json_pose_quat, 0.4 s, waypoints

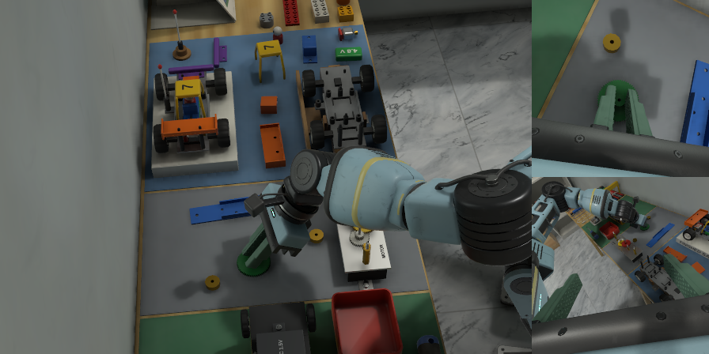R 409 -38 1157, 15 87 -48, 97 -22 -10, 110. L 621 443 805, 51 26 -82, 46 -89 0, 15. Base. Camera 373 1171 1887, 18 -63 -75, -97 -23 -5
{"right": {"position": [0.409, -0.038, 1.157], "rotation": [0.351, -0.687, -0.517, -0.371], "gripper": 0.110}, "left": {"position": [0.621, 0.443, 0.805], "rotation": [0.071, -0.927, -0.226, -0.290], "gripper": 0.015}, "base": [0.000, 0.000, 0.000]}

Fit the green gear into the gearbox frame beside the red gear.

{"left": {"position": [0.609, 0.432, 0.825], "gripper": 0.000}}
